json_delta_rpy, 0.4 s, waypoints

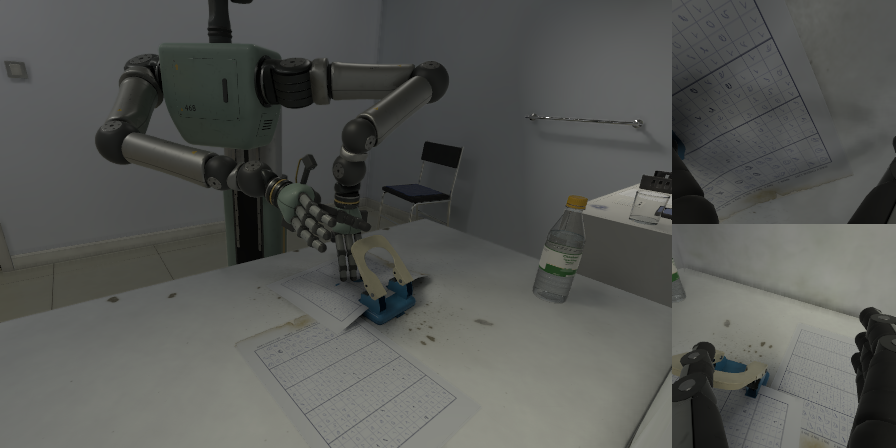R 437 484 989, 32 92 -23, 94 -27 20, 126, tips 0 -75 145, 23 74 147, 0 74 147, -23 74 147. L 240 436 827, -1 -2 -100, -88 -48 2, 126, tips 0 102 125, 23 -101 130, 0 -101 129, -23 -102 129. Camera 997 614 1206, -91 -24 -34, -27 96 5

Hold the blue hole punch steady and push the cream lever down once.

{"right": {"position": {"x": 0.6, "y": 0.5, "z": -1.1}, "rotation": {"roll": -0.1, "pitch": 0.0, "yaw": 0.0}, "thumb": {"thumb_x": 0.0, "thumb_y": 0.1, "thumb_z": 0.0}, "index": {"index_x": 0.0, "index_y": -0.1, "index_z": 0.0}, "middle": {"middle_x": 0.0, "middle_y": -0.1, "middle_z": 0.0}, "ring": {"ring_x": 0.0, "ring_y": -0.1, "ring_z": 0.0}}, "left": {"position": {"x": -0.6, "y": 0.4, "z": -4.1}, "rotation": {"roll": -0.4, "pitch": 0.4, "yaw": 0.0}, "thumb": {"thumb_x": 0.0, "thumb_y": 0.2, "thumb_z": -0.6}, "index": {"index_x": 0.0, "index_y": -1.7, "index_z": -1.5}, "middle": {"middle_x": 0.0, "middle_y": -1.6, "middle_z": -1.4}, "ring": {"ring_x": 0.0, "ring_y": -0.4, "ring_z": -0.5}}}
